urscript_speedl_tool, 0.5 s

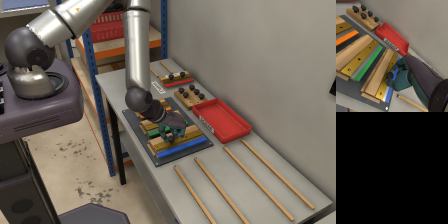R 12 647 697, 0 100 0, 89 0 46, 13, tips 16 27 125, 15 65 126, 7 45 69, -10 42 62, -21 41 56. Base. Camera 1552, 0 61 79, 100 0 0

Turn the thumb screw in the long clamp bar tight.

speedl(in_tool([0.000, 0.000, 0.000, 0.00, 0.00, 0.00]), a=5)
rq_move(232)
set_thumb([-0.038, 0.010, 0.002])
set_index([0.033, -0.009, 0.000])
set_middle([0.000, 0.000, 0.000])
set_ring([0.000, 0.000, 0.000])
set_little([0.000, 0.000, 0.000])
set_base([0.000, 0.000, 0.000])
